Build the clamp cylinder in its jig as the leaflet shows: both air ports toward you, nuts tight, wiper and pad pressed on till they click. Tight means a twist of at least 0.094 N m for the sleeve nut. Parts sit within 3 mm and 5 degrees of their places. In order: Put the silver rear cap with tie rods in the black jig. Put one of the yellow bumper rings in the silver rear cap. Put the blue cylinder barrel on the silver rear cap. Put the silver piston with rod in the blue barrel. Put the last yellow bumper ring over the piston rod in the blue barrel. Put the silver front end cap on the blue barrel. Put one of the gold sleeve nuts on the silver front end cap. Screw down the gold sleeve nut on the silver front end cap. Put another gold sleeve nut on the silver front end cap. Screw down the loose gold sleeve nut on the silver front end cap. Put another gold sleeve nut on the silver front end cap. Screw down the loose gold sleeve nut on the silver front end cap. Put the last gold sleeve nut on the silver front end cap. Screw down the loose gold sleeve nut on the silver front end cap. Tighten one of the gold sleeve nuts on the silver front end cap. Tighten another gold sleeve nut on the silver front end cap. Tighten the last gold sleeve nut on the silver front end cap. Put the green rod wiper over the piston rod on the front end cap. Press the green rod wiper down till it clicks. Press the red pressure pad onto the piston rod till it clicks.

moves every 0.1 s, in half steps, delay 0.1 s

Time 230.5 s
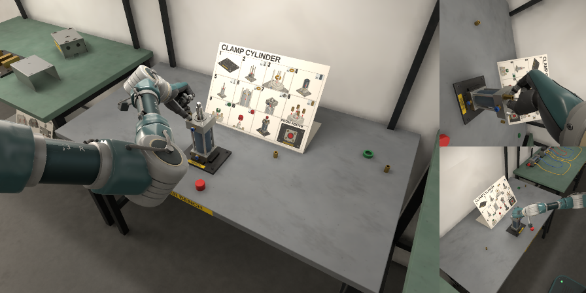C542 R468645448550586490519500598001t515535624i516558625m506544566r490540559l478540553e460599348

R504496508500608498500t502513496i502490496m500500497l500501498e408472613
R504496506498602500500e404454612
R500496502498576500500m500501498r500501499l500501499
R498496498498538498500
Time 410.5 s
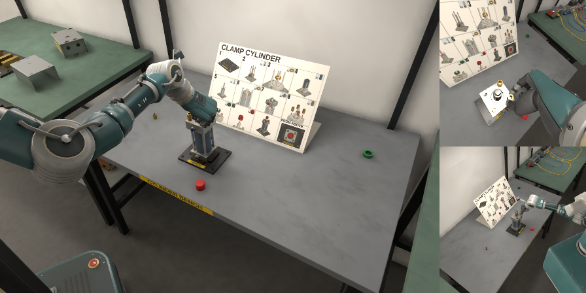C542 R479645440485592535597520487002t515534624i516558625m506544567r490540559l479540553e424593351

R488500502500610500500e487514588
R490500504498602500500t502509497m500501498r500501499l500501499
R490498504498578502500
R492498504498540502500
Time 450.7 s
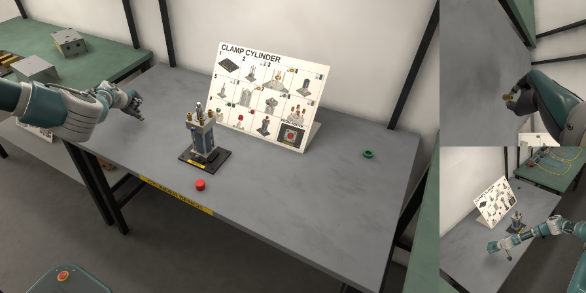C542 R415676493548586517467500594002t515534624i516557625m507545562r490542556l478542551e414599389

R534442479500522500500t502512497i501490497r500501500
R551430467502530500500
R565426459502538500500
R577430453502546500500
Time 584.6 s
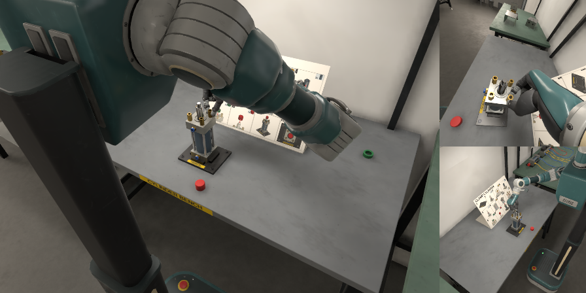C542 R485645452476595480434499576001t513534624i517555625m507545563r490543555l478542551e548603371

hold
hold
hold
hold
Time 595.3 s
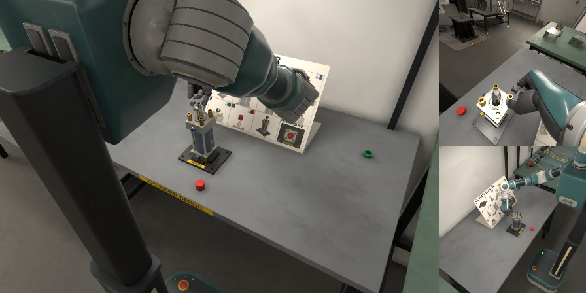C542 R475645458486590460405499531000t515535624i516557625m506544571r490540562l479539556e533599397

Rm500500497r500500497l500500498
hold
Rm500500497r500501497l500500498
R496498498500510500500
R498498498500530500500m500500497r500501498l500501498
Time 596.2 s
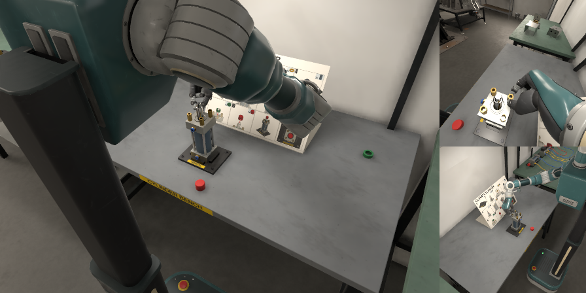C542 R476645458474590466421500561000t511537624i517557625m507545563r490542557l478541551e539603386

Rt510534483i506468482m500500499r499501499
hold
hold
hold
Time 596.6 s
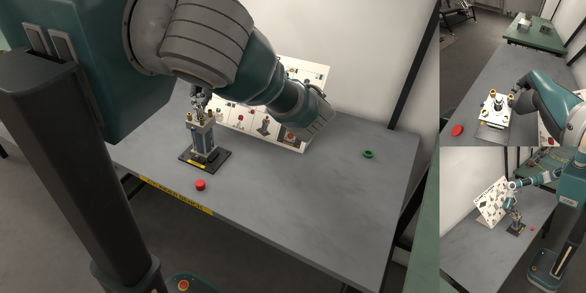C542 R476645458473590467422500563000t511537624i517557625m507545563r489543556l478542551e539603385

hold
Rt511534483l500501500
hold
hold
Rt512534483i506469483
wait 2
R498500500500506500500
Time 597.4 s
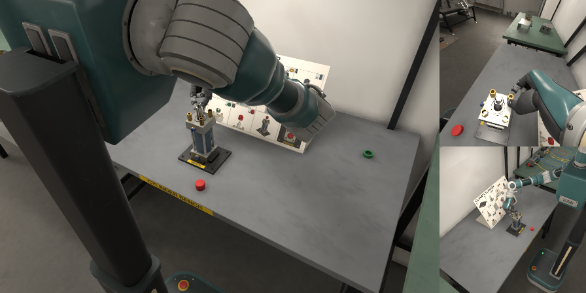C542 R476645458473590467422500563000t512536624i517557625m507545563r489543556l478542551e539603385

R498500500500510500500
hold
Rt513534483
hold
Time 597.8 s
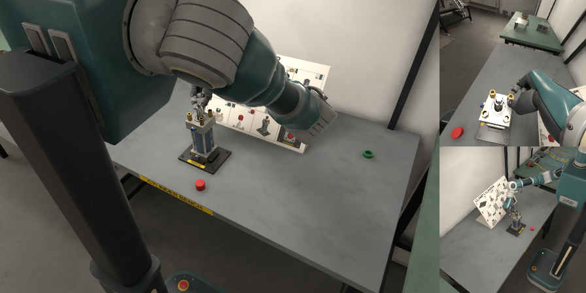C542 R476645458471590468425500566000t512536624i517557625m507545563r489543556l478542551e540603384

hold
R496498500
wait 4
Rt513535483
hold
hold
R498500498500524500500
R500500498500544500500t514535482
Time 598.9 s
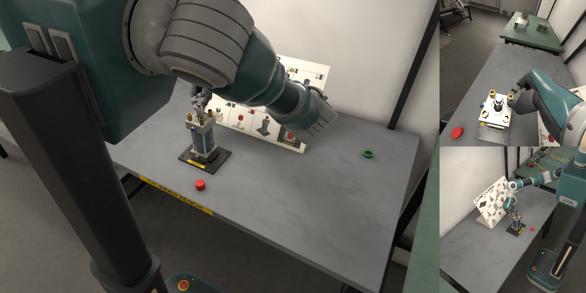C542 R476645458471590468425500566000t513536624i517557625m507545563r489543556l478542551e540603384

R500498496502538500500
hold
R496500500500504500500
hold
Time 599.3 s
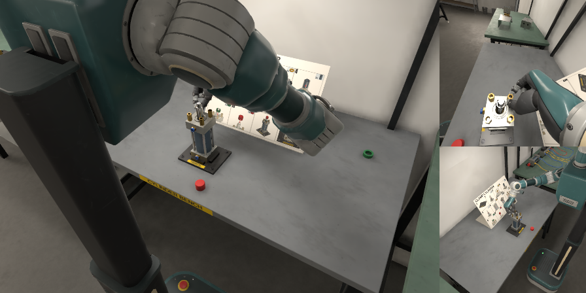C542 R476645458465590475440499580000t513536624i517557625m507545563r489543556l478542551e541606377

hold
hold
hold
Rt515535482
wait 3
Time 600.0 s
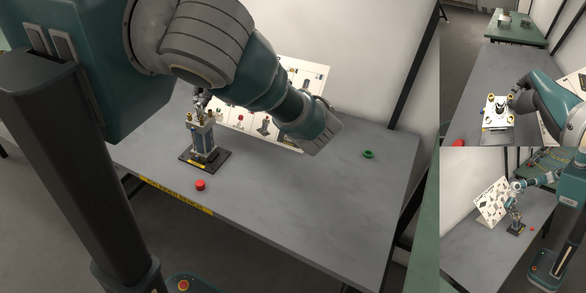C542 R476645458465590475440499580000t514536624i517557625m507545563r489543556l478542551e541606377

R496498498500514500500
R498498498500524500500
R498498498500522500500
hold
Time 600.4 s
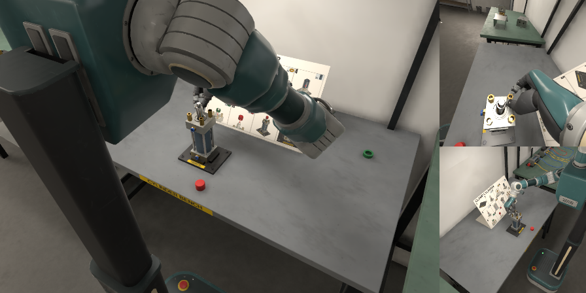C542 R476645458463590477447499585000t514536624i517557625m507545563r489543556l478542551e542607375

hold
hold
hold
hold
Rt515535482
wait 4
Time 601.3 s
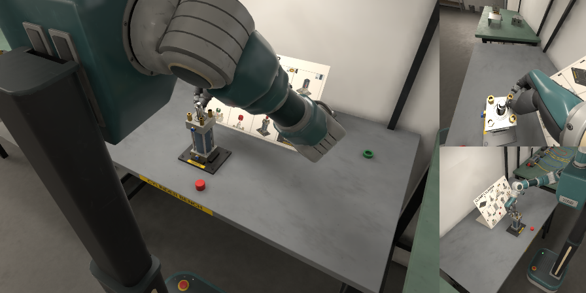C542 R476645458462590479450499587000t515536624i517557625m507545563r489543556l478542551e542607374

R496498502500488500500t509519493i503483493
R494500502500472500500t499500500i500499500
R492500504500448498500t500499500i499501500
R490500504500430498500t500499500i499502500
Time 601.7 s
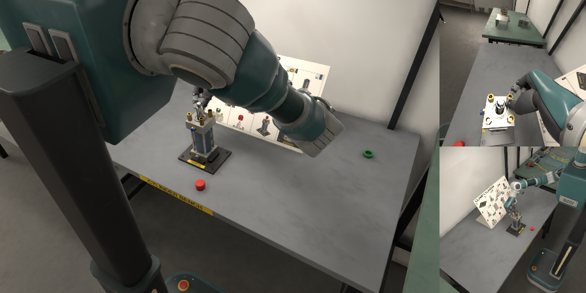C542 R476645458465590474439499580003t514534625i517558626m507545563r489543556l478542551e542606377

R490500504500414500500t500499499i499502499
R490500502500406500500t500499499i500503499
R490498502500400500500t500496499i499504500m500499504r500498503l501498502
R488498500500400498500r501497504l500499503
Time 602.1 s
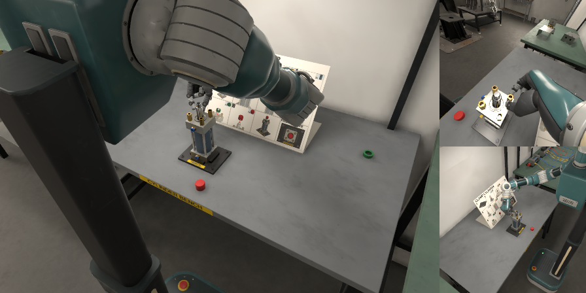C542 R475645458486591460405499531007t515531624i516561625m507545563r489543556l478542551e535600394

R488498496498404498500t500498500m500499508r500499506l501498505e426430603
R492498494498414498500t500500501i499501500m500500505r500500504l500499503e437422589
R500498498500446498500t500501500m500501504r500500502e459442557
Rm500500502r500500502l500500502
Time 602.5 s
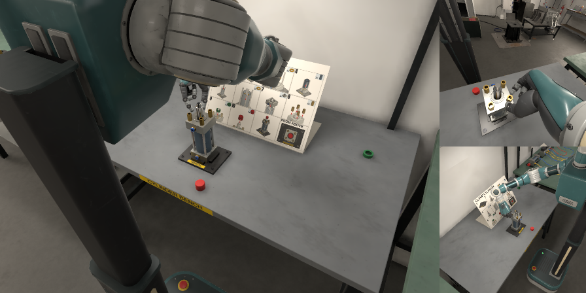C542 R474645458514590460406500467010t515529624i515564625m507544571r490541562l478540556e519585416

Rt500501500m500500502r500500502
Rm499500502r500500502
Rm499500502r500500502l501500502
Rm500500502
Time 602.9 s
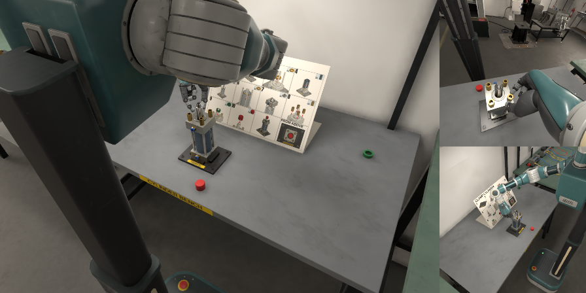C542 R474645458514591460406500466009t515529624i515564625m506544573r490541564l478540558e519584417

Rt500503500i500497500l501499501
Rt500505500i500495500
Rt500505500
Rt500505500i501495500
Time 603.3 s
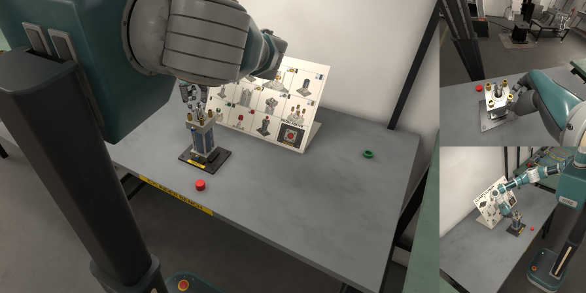C542 R474645458514591460406500466004t515533625i516560625m506544574r490541566l479539559e519584416

Rt500499500i500495500
Rt500502500i500499500
Rt501515495i502487495m500500498r500500499l500500499
Rt503528488i504476488m500500497r500500497l500500498
Rt505536482i507469482m500500497l501500497
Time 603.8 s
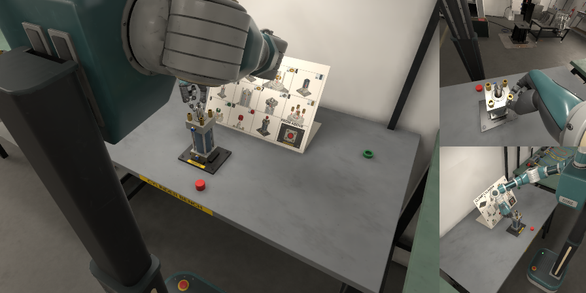C542 R474645458514591460406500466001t515535624i517557625m507544573r490540564l479539558e519584417

Rt504534483m500500497r500500497
Ri505468482m500500497r500500497l501501497
Ri506469483m500500497
Rt505534483m500500497r500500497l500500498
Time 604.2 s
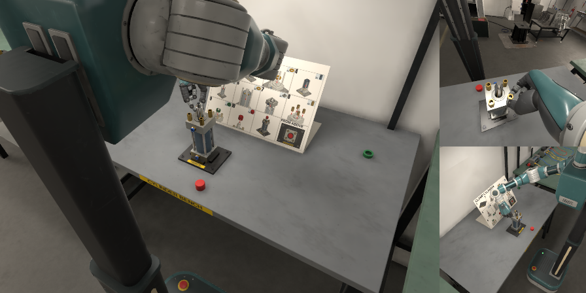C542 R474645458514591460406500466000t515536624i516557625m507544568r490540560l479540554e519584416

Rm500500497l500500498
R498498498500502500500m500500497r500501497l500500498
R498498500500518500500e520496492
R500498500500538500500m500500497l500501499e546498481
R502498498500550500500r500501499
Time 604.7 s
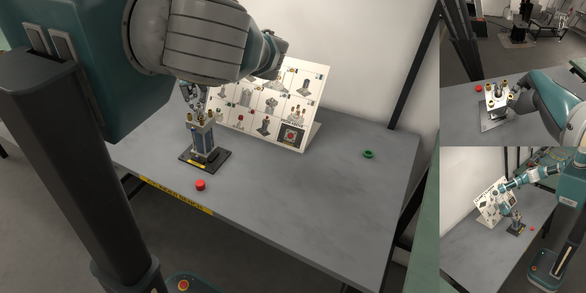C542 R474645458511590459404500474000t515536624i517557625m507544565r490541557l479540552e523584415

R502498498500550500500
R500498500500534502500t508533484m500501499r500501499l500501499
hold
hold
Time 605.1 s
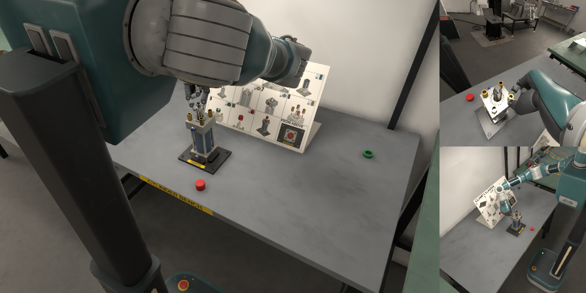C542 R475645458499590457400499501000t511537623i517557625m507545563r490542557l478541551e531586409

hold
Rt511532484r499501499
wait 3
Rt512532484
hold
hold
R496498500500506500500
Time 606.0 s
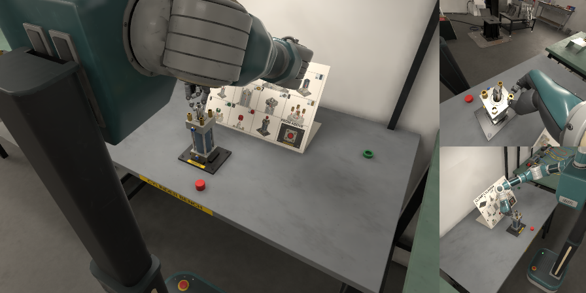C542 R475645458499590457400499502000t512537624i517557625m507545563r490543556l478541551e531586409

R496498500500510500500
Rt513533484
hold
hold
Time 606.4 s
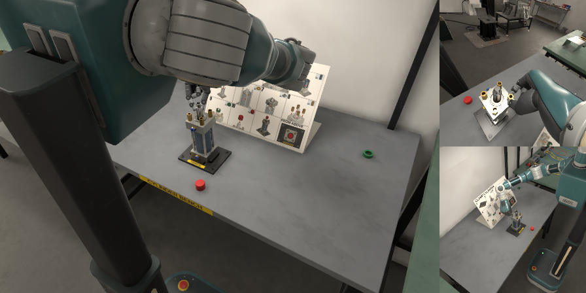C542 R475645458497590457400499506000t512537624i517557625m507545563r490543556l478541551e533587408

hold
hold
Rt514533483i506469483
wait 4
Rt515534483i506470484
hold
hold
R494500498500496500500
R494498498500492500500
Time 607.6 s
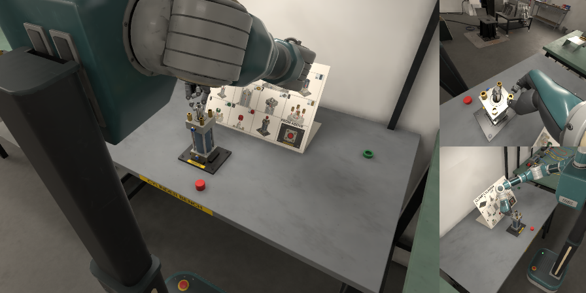C542 R475645458497590457400499506000t512536624i517557625m507545563r490543556l478541551e533587408

hold
Rt515534482
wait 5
Rt516534482
hold
hold
R496498498500514500500
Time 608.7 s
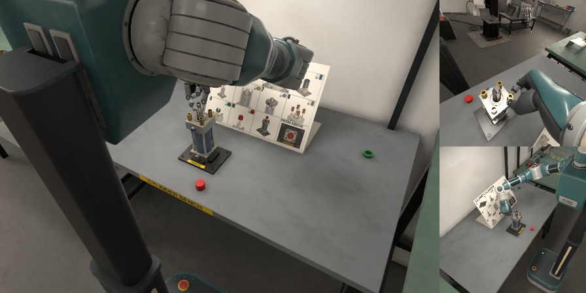C542 R475645458498590457400499502000t514536624i517557625m507545563r490543556l478541551e531586409

R498498498500524500500
R498498498500522500500
R496498498
hold
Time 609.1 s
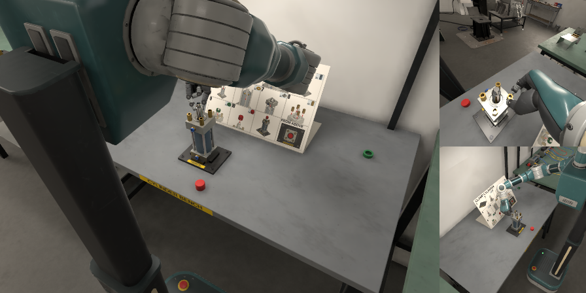C542 R475645458493590458401499514000t514536624i517557625m507545563r490543556l478541551e535588406

hold
hold
hold
Rt500528485i506473484
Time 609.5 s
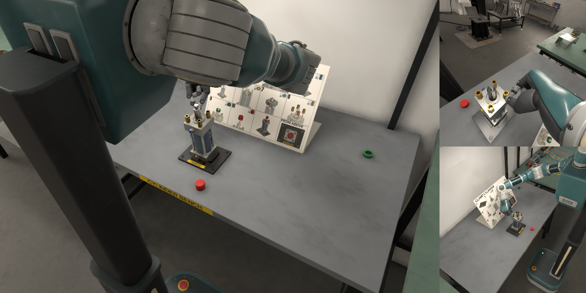C542 R474645459493590458401499514000t526547620i517549622m507545563r490543556l478541551e535588406

Rt490513494i503485491
Rt485482509i497516508m499498512r500497510l501498509
Rt486485509i497513508
Ri498508505
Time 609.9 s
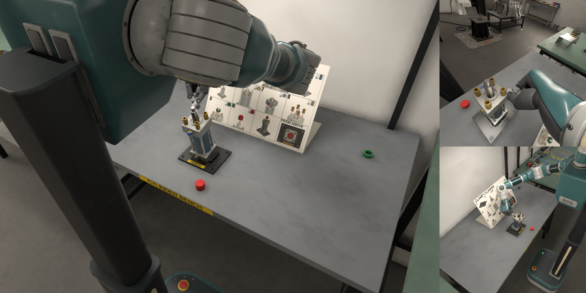C542 R474645458493590458401499514000t528554618i518547623m506543572r490540564l479539558e535588406

Rt487488506i499504503l500500502
Rt488490504i500500501
Rt490504498i503486494m500500498r500501498l500500498
Rt492516491i506473485m501500497r500500497
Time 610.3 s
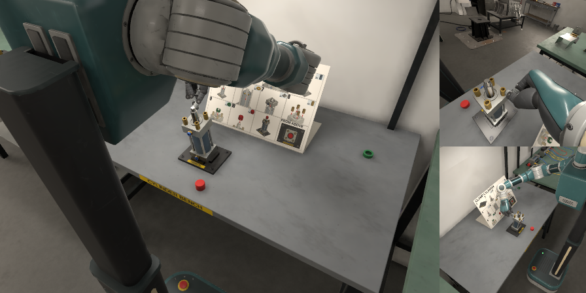C542 R474645458493590458401499514000t528553620i517547624m506543574r490540565l478539559e535588406

Rt495512493i504478488l501500498
Rt491498500i501496497m501500500r501500500l501500500
Rt488481505i498517503m500500502r500500502l500500502
Rt487475506i497523504r500500502
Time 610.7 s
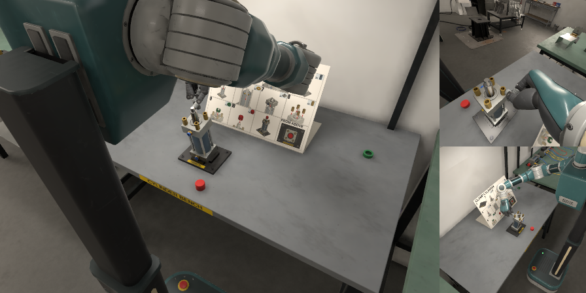C542 R474645458493590458401499514000t528552619i518544622m507543573r490540564l479539558e535588406

Ri497521504r500500502
hold
Rt496495500m500500501
Rt498498500
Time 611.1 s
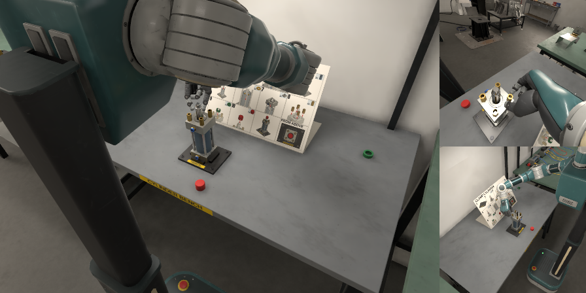C542 R474645458493590458401499514011t516528625i515565626m507543574r490540566l478539560e535588406

Rt499500500
hold
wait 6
R496500500500486500500t500502500i500499500e486488518
R494500500500470500500
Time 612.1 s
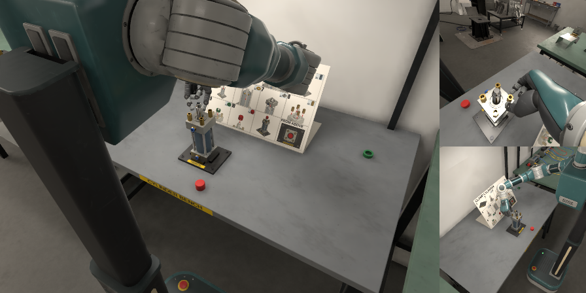C542 R474645458493590458401499514011t515528625i515565626m507543575r490540566l478539560e535588406

R492500500500446498500
R490500498500432498500
R492498498500448500500
hold
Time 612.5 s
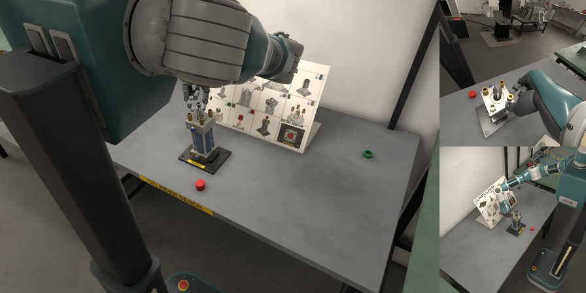C542 R474645458510590459403500476009t515530625i515564626m507543575r490540566l478539560e522584416

hold
hold
R498498498
hold
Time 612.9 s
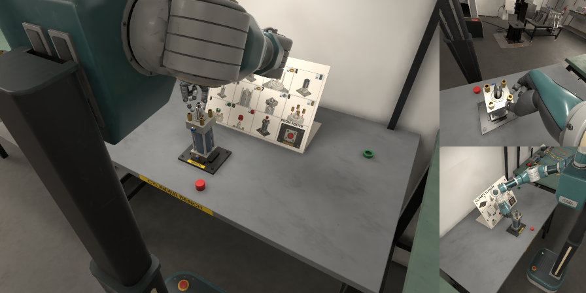C542 R474645458511590459404499473009t515530625i515564626m507543575r490540566l478539560e522583416

hold
hold
hold
Rt500504500i500495500
Rt500506500i500493500
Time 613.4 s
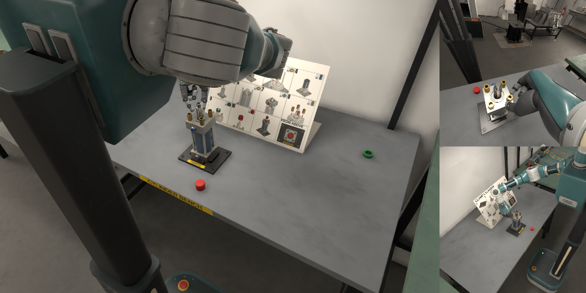C542 R474645458511590459404499473009t515530625i515564626m507543575r490540566l478539560e522583416

Rt500506500i501493500
Rt500501499i501493499
Rt501504499i501496499
Rt502517495i503485495m500500498r500500499l501500499
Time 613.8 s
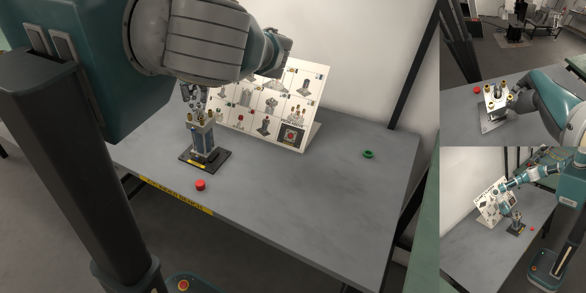C542 R474645458511590459404499473002t515533625i516557626m507543575r490540566l478539560e522583416

Rt503530488i505474488m500500497r500500497l501500497
Rt505538482i507467481m500500497
Ri506467481m500500497r500500497l501500497
Ri507467481m500500497r500500497
Rm500500497r500500497l500500498
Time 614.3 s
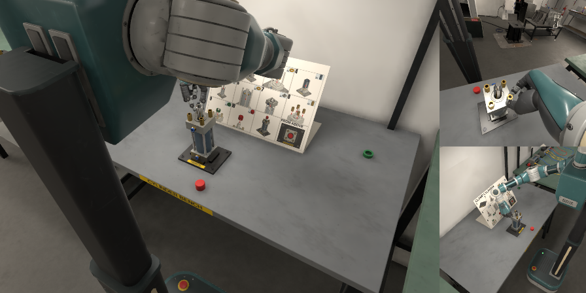C542 R474645458511590459404499473000t515535625i516556626m507543571r490540563l479539557e522583416

Rm500500497r500500497l500500498
hold
Rm500500497r500501497l500501498
R498498498500502498500
R498498498500518498500m500500497l500501498
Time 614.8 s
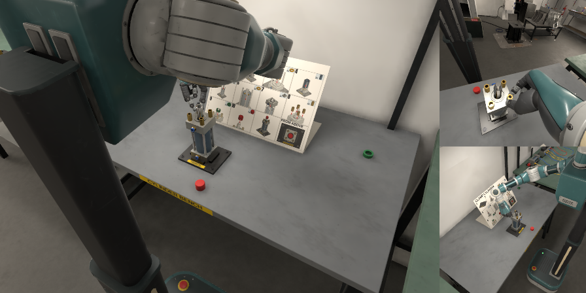C542 R474645458511590459404499473000t515535625i516556626m507544566r491540558l479540553e522583416

R500498498500536500500
R502498498502546502500m500501498r499501499l500501499e553512465
R502498498502546500500
R500500498500532500500
